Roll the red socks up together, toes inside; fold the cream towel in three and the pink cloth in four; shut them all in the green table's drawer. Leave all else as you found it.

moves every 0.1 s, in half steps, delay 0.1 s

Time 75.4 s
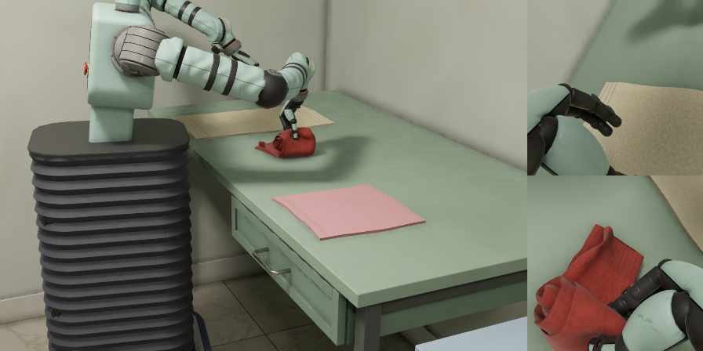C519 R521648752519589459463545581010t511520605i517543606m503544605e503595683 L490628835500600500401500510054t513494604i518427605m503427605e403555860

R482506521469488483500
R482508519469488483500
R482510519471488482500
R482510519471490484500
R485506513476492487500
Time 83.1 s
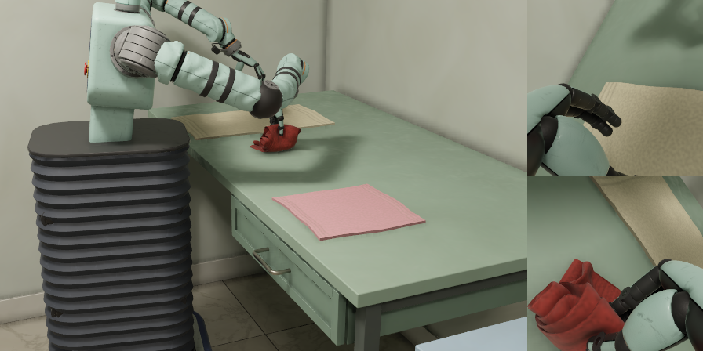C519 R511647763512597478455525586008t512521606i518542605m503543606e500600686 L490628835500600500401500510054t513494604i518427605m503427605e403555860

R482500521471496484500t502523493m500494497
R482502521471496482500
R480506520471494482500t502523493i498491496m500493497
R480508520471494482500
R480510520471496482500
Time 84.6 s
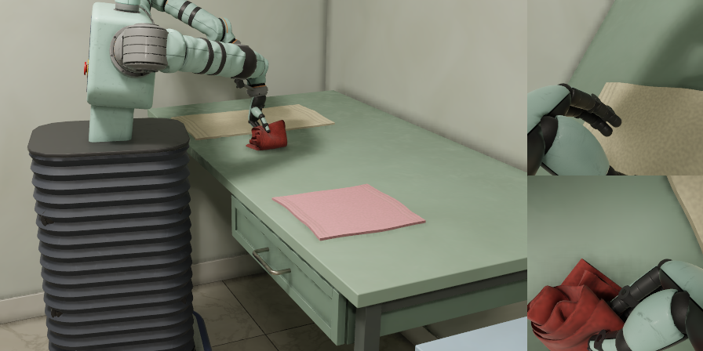C519 R503651774542562434466578552006t512523606i519541605m502542606e485588722 L490628835500600500401500510054t513494604i518427605m503427605e403555860

hold
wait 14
Re495510503
Re493522503
R498496498t502522493i497492496m501494497
R498496498t501510498i499504501m501506501
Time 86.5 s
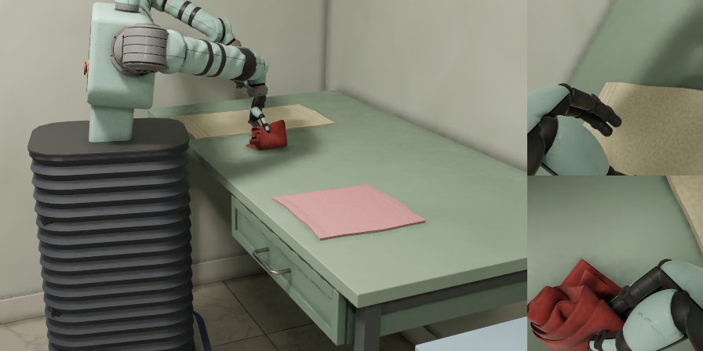C519 R502652774542563434466578552006t512523606i519541605m502542606e484591722 L490628835500600500401500510054t513494604i518427605m503427605e403555860

R496492499t501490499i500523502m500523501
R496490499t501479499i500534500m500530500
R496490499t501476498i499529497m501524498
R496492499t500485499i499516498m501516498
R496492499t500494499m501507499
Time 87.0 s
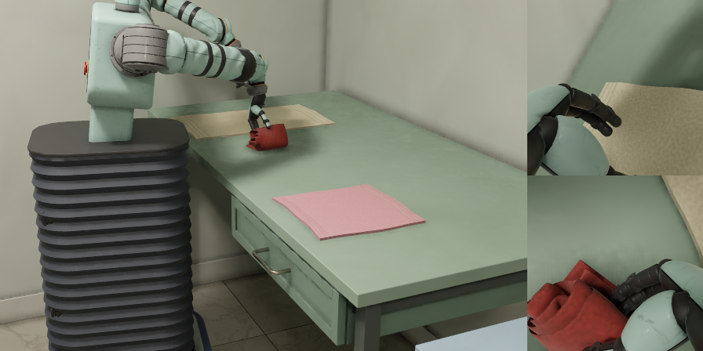C519 R502650775542562434466578552056t513505605i518574605m503572606e484590722 L490628835500600500401500510054t513494604i518427605m503427605e403555860

R496492499
R495492503
R490488510504500503500
R485484515507500504500
R487482514505500503500
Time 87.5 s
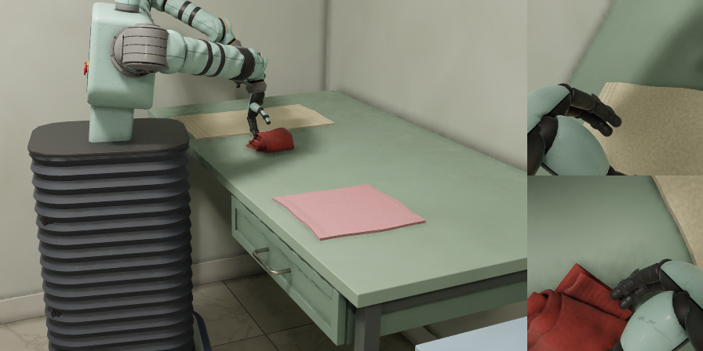C519 R501648777542564436465577554062t513502604i518577605m504576605e483589723 L490628835500600500401500510054t513494604i518427605m503427605e403555860

R493486507
R496494499502500500500
hold
hold
hold
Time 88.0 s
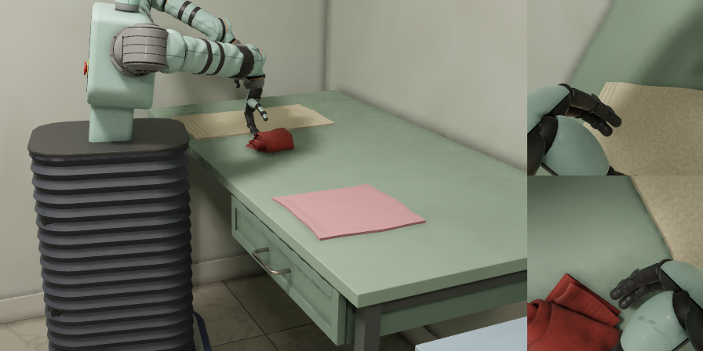C519 R499647779541566437464575555062t513502604i518577605m504576605e483588724 L490628835500600500401500510054t513494604i518427605m503427605e403555860

R498496498
hold
Rm500501500
R499486496507500504500t500494500i500506500m500506500
R501468494518502512500t500489500i500510500m500512500
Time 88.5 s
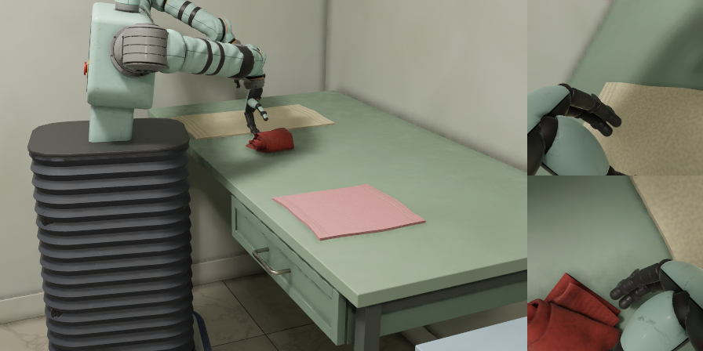C519 R500646779540568438463574557065t513500604i518579606m504578605e485588723 L490628835500600500401500510054t513494604i518427605m503427605e403555860

R506454489529504518500m500510500e554472446
R512444482538506524500t500495499i500505499e564466425
R514450472542506527500
R519466465543504527500
R524478462545504528500
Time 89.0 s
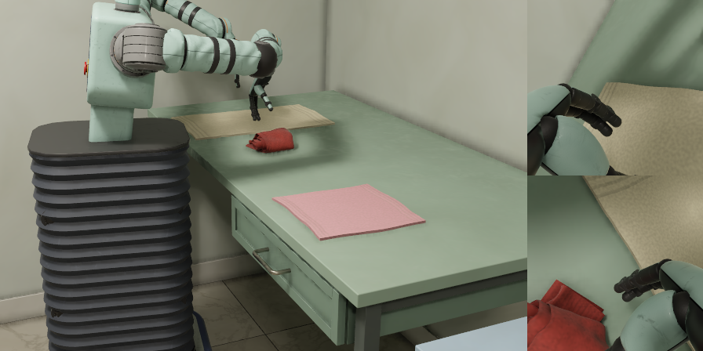C519 R502635775521591466454540579080t513491604i518588605m504588605e500585700 L490628835500600500401500511054t513494604i518427605m503427605e403555860

R527486457545506528500e516566401
R528492455543506527500
R525500456543504527500
R522508464544504525500
R516516471546502526500
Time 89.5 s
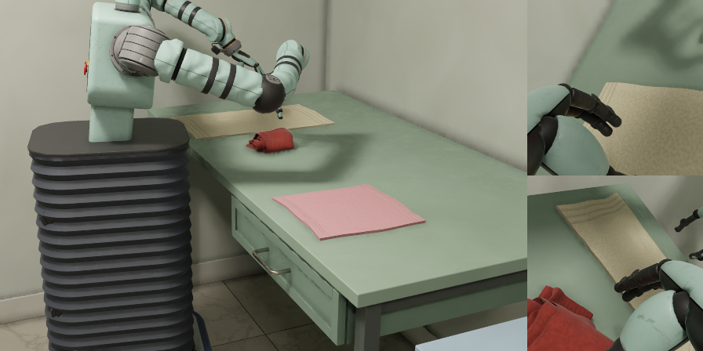C519 R508634766499600503453497588080t513491604i518588605m504588605e501599679 L490628835500600500401500511054t513494604i518427605m503427605e403555860

R513522474546500526500
R511530476546502524500
R508528481541502521500
R505522487531500517500
R502512492518500510500
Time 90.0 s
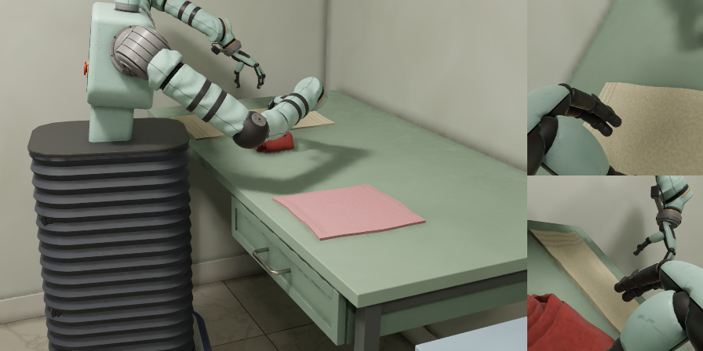C519 R511641762477587544460451577080t513491604i518588605m504588605e489621668 L490628835500600500401500510054t513494604i518427605m503427605e403555860

R499504496
hold
hold
R498502498t500502501i500499501
R497526493500498500500t500508501i500493501m500495500
R496550489i500493501
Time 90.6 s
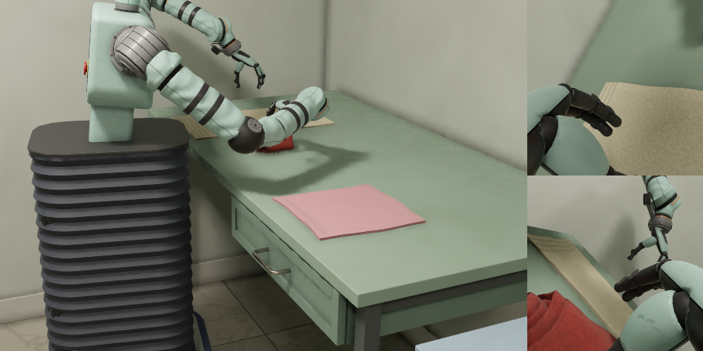C519 R511643761476585546460448576080t513491604i518588605m504588605e488623669 L490628835500600500401500510054t513494604i518427605m503427605e403555860

R496550489500498500500t500504500i500497500
R495536493t500502500i500502499m500495500
R496520497500498500500t500501500i500504498
R496506499i500504498m500495500
R495506503t500501499i500504498m500495500
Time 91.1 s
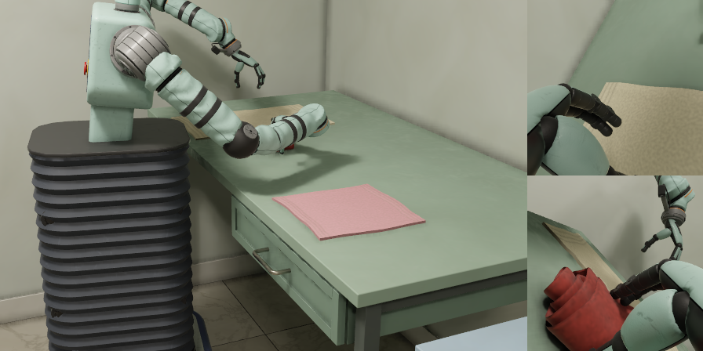C519 R511653760475585546459448575068t513499605i517579607m504580605e485625670 L490628835500600500401500510054t513494604i518427605m503427605e403555860

R495506505t500503500i500504498m500495500
R495506505t500505500i500508498m500495500
R493506505502500500500t500505500m500495500
R493506505t500504500m500495500
R495506505t500504500m500495500
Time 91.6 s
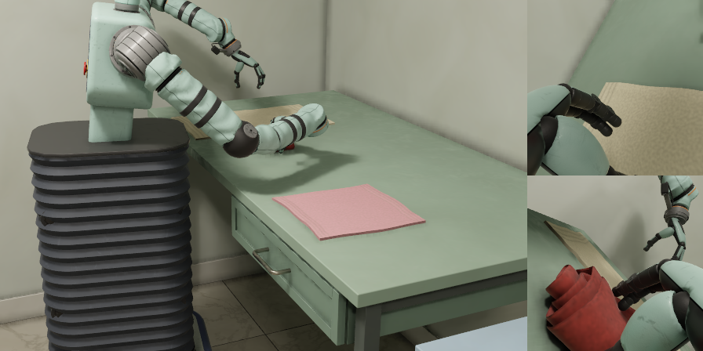C519 R510654761475586545459449575062t513505605i517586605m504573605e485625671 L490628835500600500401500510054t513494604i518427605m503427605e403555860

R495506503t500504500m500495500
R493506503t500504500m500495500
R493504505t500504500m500495500
R495504505t500503500m500495500
Rt500503500m500495500
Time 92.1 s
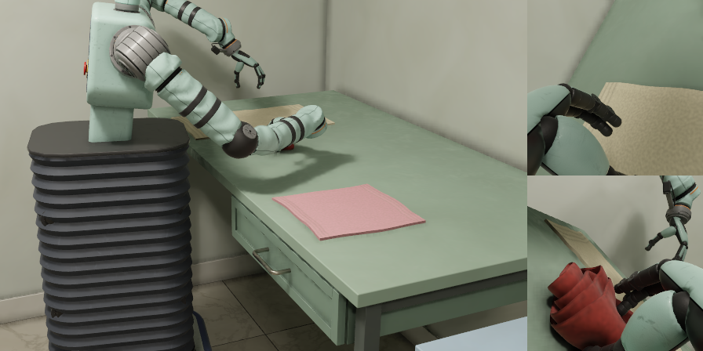C519 R509655762475585545459448575050t513513604i517587605m504565605e485626672 L490628835500600500401500510054t513494604i518427605m503427605e403555860

Rt500502500m500495500
Rt500502500m500494500
R499498496500500500500t500502500m500494500
R507494485498500498500m500494500
R518490473495500497500t500502500m500494499
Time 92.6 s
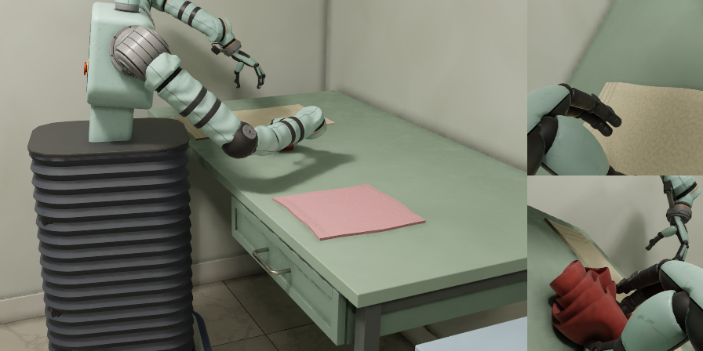C519 R509655762475586545459448575044t513516604i517587605m504559606e485626671 L490628835500600500401500510054t513494604i518427605m503427605e403555860

R531486459493500496500m500493499
R538484453493500496500t500502500m500494499
R541484449491500494500t499502500m500495500
R539482451487500493500m500495500
R530478463482500490500t500503500m500495500
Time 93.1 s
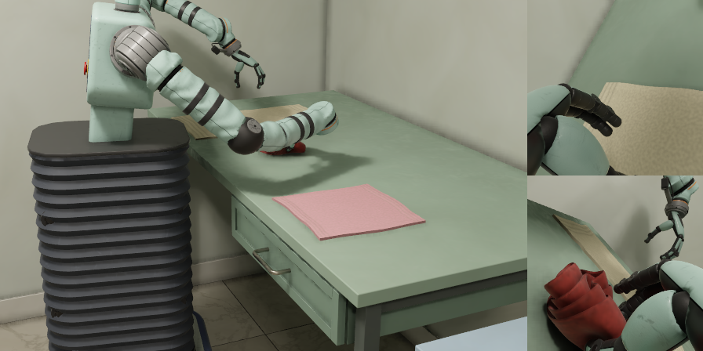C519 R519652750479590538457456579038t513518604i517587605m504551605e490620665 L490628835500600500401500511054t513494604i518427605m503427605e403555860

R518476481476498487500m500494500
R496476507473496484500t500503500m500494500
R480480531469498481500t500503500m500494499
R475484532467498481500t500503500m500493499
R478488526467498481500t500504500m500493499
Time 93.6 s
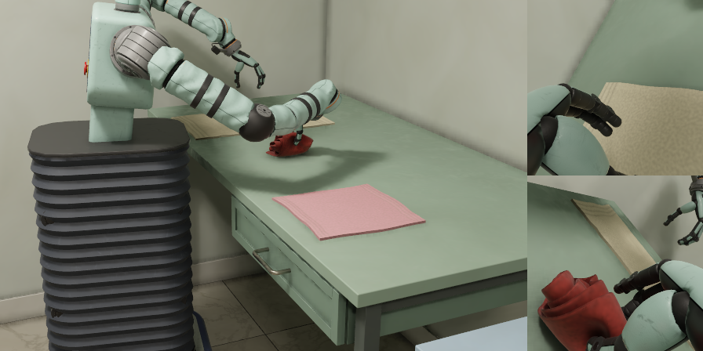C519 R520648750492599514451484586032t513520605i517587605m503544606e496610668 L490628835500600500401500510054t513494604i518427605m503427605e403555860

R481490525469498480500
R481490525469498480500t500505500
R481492525469498481500
R481496523469498481500t500506499
R479498524469498481500t500507499
